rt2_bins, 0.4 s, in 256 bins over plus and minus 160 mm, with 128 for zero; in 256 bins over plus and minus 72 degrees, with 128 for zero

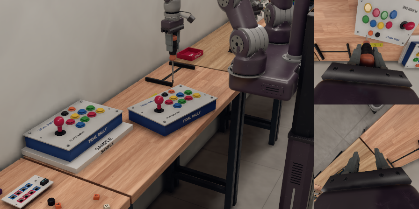R 263 -417 252, 2 0 -100, 50 87 1, 46. L 451 -7 259, -3 0 -100, 20 98 -1, 33. Base. Camera -387 1615 893, 44 -78 -44, -87 -49 -1

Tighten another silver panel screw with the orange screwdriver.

0 128 128 128 128 128 128 130 118 93 126 128 128 145 255 128 128 128
